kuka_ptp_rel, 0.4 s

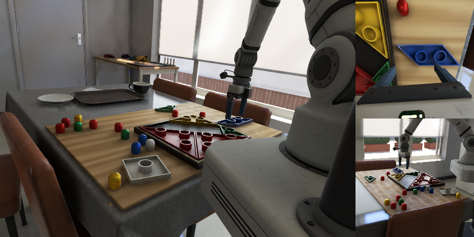R joints 15 39 110 1 31 -45, 548 -128 69, 0 1 -100, 49 -87 -1, 104. Torso joints 484. Camera -200 398 321, 89 -33 -32, -32 -94 9

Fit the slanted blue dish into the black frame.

PTP_REL {A1 1.43, A2 3.74, A3 -8.26, A4 -1.06, A5 4.75, A6 3.11}
